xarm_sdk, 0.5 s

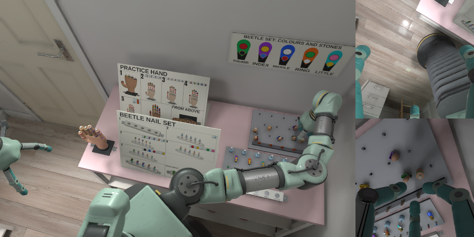R -71 -779 96, 0 1 -100, -89 45 0, 30, tips 0 -23 147, 20 11 146, -20 12 147. L 441 98 397, 0 0 -100, 0 -100 0, 142, tips 0 82 147, 71 -41 147, -71 -41 147. Base. Camera -131 -108 1149, 41 -28 -87, -68 -73 -8
right.set_servo_cartesian([-71.0, -779.1, 95.7, 179.9, 0.6, -116.8])
right.set_gripper_position(180)
right.move_thumb(0.0, -23.2, 146.8)
right.move_index(19.7, 11.3, 146.3)
right.move_middle(-19.9, 11.6, 146.8)
left.set_servo_cartesian([440.8, 98.4, 397.5, -179.9, 0.1, 0.0])
left.set_gripper_position(850)
left.move_thumb(0.0, 82.0, 146.6)
left.move_index(71.1, -41.1, 146.5)
left.move_middle(-71.1, -41.0, 146.5)
base.move(0.0, 0.0, 0.0)

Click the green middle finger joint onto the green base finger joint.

right.set_servo_cartesian([-83.5, -790.2, 65.2, 179.9, -0.1, -116.8])
right.move_thumb(0.0, -23.2, 146.0)
right.move_index(19.8, 11.3, 146.4)
right.move_middle(-20.0, 11.6, 146.8)
left.set_servo_cartesian([441.2, 98.8, 397.5, -179.9, 0.1, 0.1])
base.move(-0.1, 0.0, 0.0)
